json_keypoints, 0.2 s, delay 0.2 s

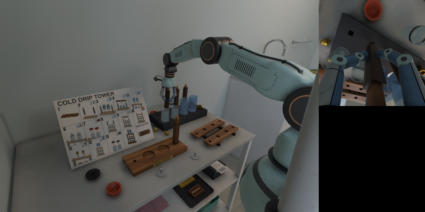R 703 -82 145, 7 0 -100, 0 -100 0, 19, tips 0 -16 145, 17 8 146, -15 7 146. Base. Camera -101 548 568, 74 -52 -42, -57 -82 3
{"arm": {"points": [693.8, -81.8, 264.8, 702.7, -62.7, 145.2, 702.7, -101.2, 145.2], "thumb": [0.0, -15.8, 145.4], "index": [17.3, 8.2, 145.9], "middle": [-15.3, 7.0, 146.3]}, "base": [0.0, 0.0, 0.000]}

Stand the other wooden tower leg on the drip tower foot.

{"arm": {"points": [672.3, -28.7, 328.0, 680.9, -16.8, 208.3, 680.9, -40.8, 208.3], "thumb": [0.0, -4.8, 140.1], "index": [-0.5, 0.2, 137.1], "middle": [3.0, -1.3, 136.6]}}
